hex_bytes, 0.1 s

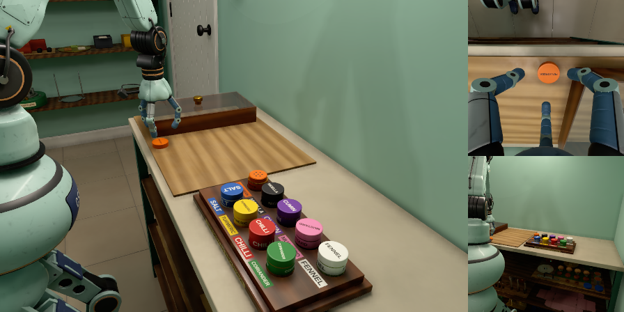R -225 420 967, 0 100 0, 10 0 99, 78, tips 0 -47 147, 41 24 146, -40 24 147. Base. Camera 494, 0 47 88, 100 0 0

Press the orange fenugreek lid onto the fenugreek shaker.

81180A821800800800729800800800800800800800800800800800800
